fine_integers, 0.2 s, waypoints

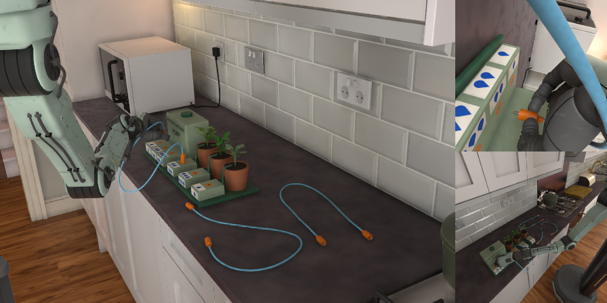R 728 458 89, 88 -22 -43, 27 96 7, 1, tips 22 41 129, 25 68 131, 8 55 75, -14 52 66. Base. Camera -292 -924 711, 64 67 -38, 71 -70 -6
72779,45814,8925,3237,19912,-1038,127,2203,4111,12861,2490,6833,13113,816,5462,7523,-1360,5210,6627,0,0,0

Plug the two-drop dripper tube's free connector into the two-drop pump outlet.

72673,45741,8307,3237,19916,-1038,0,2332,5151,12422,2653,5816,12578,818,5463,7531,-1362,5204,6632,-23,0,0
